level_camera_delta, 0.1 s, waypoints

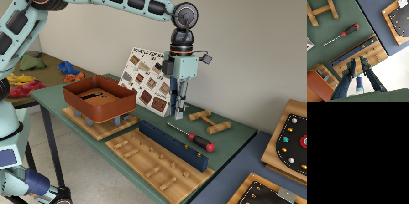R 78 296 583, -1 100 0, 43 0 -90, 20. Base. Camera 477, 1 41 91, 100 -2 0

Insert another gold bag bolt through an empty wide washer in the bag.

R540527482500481499500 B500500500
